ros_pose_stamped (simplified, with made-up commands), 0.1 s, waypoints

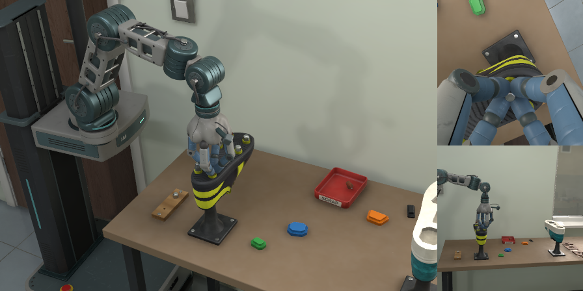R 571 -206 230, 0 0 -100, -99 -14 0, 6, tips 0 -13 156, 13 0 156, 0 13 157, -13 0 156. Base. Camera 1162 -1353 1157, -37 74 -56, 91 41 -5
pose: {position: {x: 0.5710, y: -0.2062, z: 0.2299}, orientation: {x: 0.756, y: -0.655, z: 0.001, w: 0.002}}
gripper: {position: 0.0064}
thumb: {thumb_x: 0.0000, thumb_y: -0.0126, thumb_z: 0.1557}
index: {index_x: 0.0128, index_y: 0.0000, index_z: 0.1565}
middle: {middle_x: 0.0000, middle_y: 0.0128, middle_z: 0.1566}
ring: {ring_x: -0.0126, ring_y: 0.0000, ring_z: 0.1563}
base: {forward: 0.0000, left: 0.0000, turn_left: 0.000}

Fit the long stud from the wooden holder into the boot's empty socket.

pose: {position: {x: 0.5710, y: -0.2064, z: 0.2300}, orientation: {x: 0.760, y: -0.650, z: -0.003, w: -0.001}}
gripper: {position: 0.0000}
thumb: {thumb_x: 0.0000, thumb_y: -0.0086, thumb_z: 0.1532}
index: {index_x: 0.0042, index_y: 0.0005, index_z: 0.1504}
middle: {middle_x: 0.0000, middle_y: 0.0038, middle_z: 0.1506}
ring: {ring_x: -0.0041, ring_y: 0.0005, ring_z: 0.1508}
base: {forward: 0.0000, left: 0.0000, turn_left: -0.001}
